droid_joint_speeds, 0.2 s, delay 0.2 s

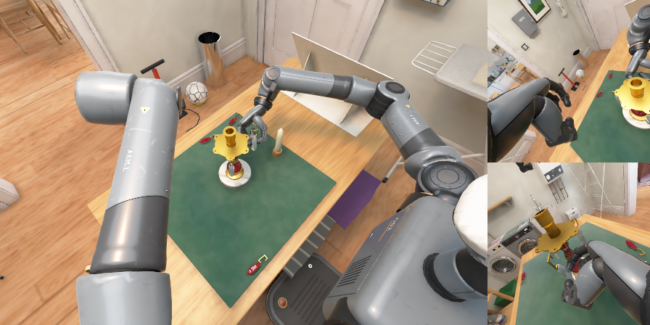R joints 69 60 -59 80 144 -76 3, 548 -96 144, -73 46 -50, 61 77 -18, 5, tips 16 30 108, 25 59 109, 6 44 68, -13 41 61. L joints 132 66 -109 90 121 -55 14, 643 130 347, 1 -1 -100, -87 50 -1, 10, tips 17 -28 108, 26 -65 109, 6 -44 75, -13 -40 66. Torso joints 584. Camera 240 243 762, 39 -37 -84, -72 -70 -3

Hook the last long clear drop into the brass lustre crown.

[0.02, -0.04, -0.02, 0.02, -0.04, 0.07, 0.07, 1.00, 0.000, 0.000, 0.000, 0.000, 0.000, 0.000, 0.000, 0.000, 0.000, 0.000, 0.000, 0.000, 0.00, 0.00, 0.00, 0.00, 0.00, 0.00, 0.00, 0.89, 0.000, 0.000, 0.000, 0.000, 0.000, 0.000, 0.000, 0.000, 0.000, 0.000, 0.000, 0.000, 0.000]
